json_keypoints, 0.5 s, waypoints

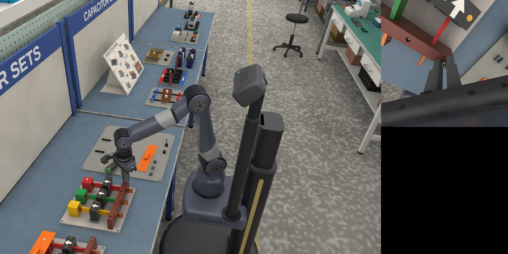R 431 163 883, -1 -1 -100, 78 -63 0, 10. Base. Camera 87 1188 1945, 6 -81 -58, -99 -13 8
{"arm": {"points": [432.7, 163.9, 1003.4, 419.9, 172.0, 883.5, 443.0, 153.5, 883.4]}, "base": [0.0, 0.0, 0.000]}

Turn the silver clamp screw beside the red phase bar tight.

{"arm": {"points": [432.4, 163.8, 1003.8, 433.3, 172.1, 883.7, 429.2, 152.5, 884.0]}, "base": [0.1, 0.0, 0.000]}
